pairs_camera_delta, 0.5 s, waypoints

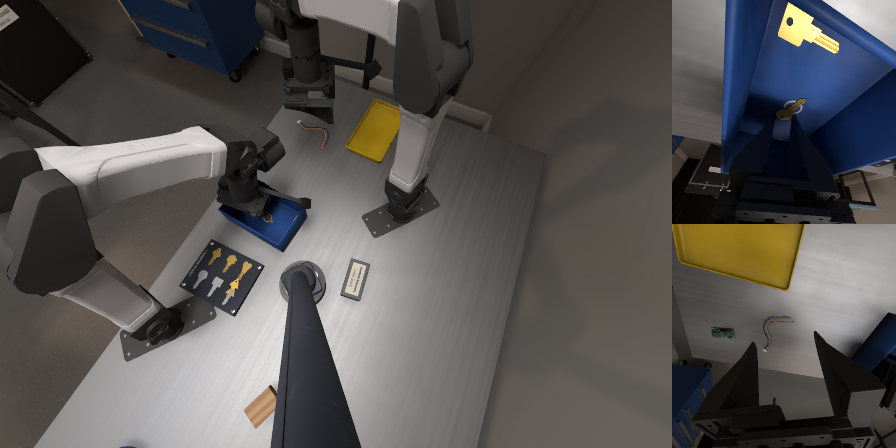R -11 -276 621, 2 35 94, -4 94 -35, 75. L -182 -31 658, -26 27 93, -31 89 -34, 21. Camera 619, 0 -36 -93

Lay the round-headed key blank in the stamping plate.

R: position x=+0 y=+0 z=+0 | L: position x=-2 y=-3 z=-15 rotation rx=-0.7 ry=-0.4 rz=+0.4 grip=-6
